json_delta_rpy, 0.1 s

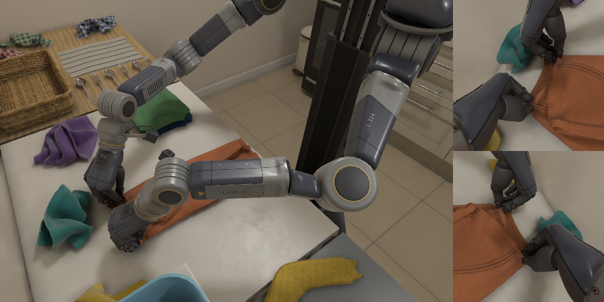R 651 -67 798, -1 -1 -100, 83 56 -2, 0, tips 13 39 125, 21 50 126, 4 53 126, -13 48 122, -27 49 109. L 651 59 797, -1 1 -100, -83 55 2, 0, tips 13 -41 124, 22 -50 126, 2 -51 127, -12 -47 121, -28 -49 109. Base. Camera 673 458 1415, -40 -58 -71, -82 57 0

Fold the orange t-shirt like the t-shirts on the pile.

{"right": {"position": {"x": -0.4, "y": 0.1, "z": 5.9}, "rotation": {"roll": 0.7, "pitch": -0.8, "yaw": 0.0}}, "left": {"position": {"x": -0.9, "y": 0.0, "z": 5.7}, "rotation": {"roll": -0.6, "pitch": -0.9, "yaw": 0.0}}}
